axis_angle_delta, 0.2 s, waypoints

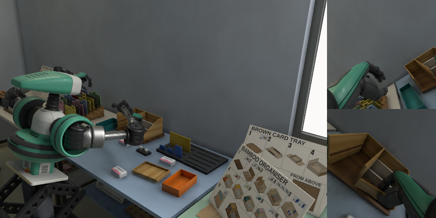R 646 -12 844, 8 0 -100, 100 3 8, 1, tips 15 38 124, 23 53 126, 6 54 125, -10 43 56, -22 41 51. L 496 269 1097, 49 1 -87, -87 0 -49, 19, tips 15 -30 125, 23 -63 126, 7 -64 125, -10 -41 65, -22 -39 60. Base. Camera -561 -1324 1605, 71 62 -33, 67 -75 1

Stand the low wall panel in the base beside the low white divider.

right position: 0.0 0.0 -1.1; rotation: -0.15 -0.02 -0.99 6.0; gripper: 0.0; thumb: 0.1 1.3 -0.5; index: -0.2 -0.8 -0.3; middle: -0.1 -0.6 -0.3; ring: 0.0 0.0 0.0; little: 0.0 0.0 0.0
left position: 0.0 -0.1 0.0; gripper: 1.9; thumb: -0.1 0.0 -0.1; index: 0.0 0.0 -0.1; middle: 0.0 0.0 0.0; ring: 0.0 0.0 0.0; little: 0.0 0.0 0.0
base: 0.0 0.0 0.0
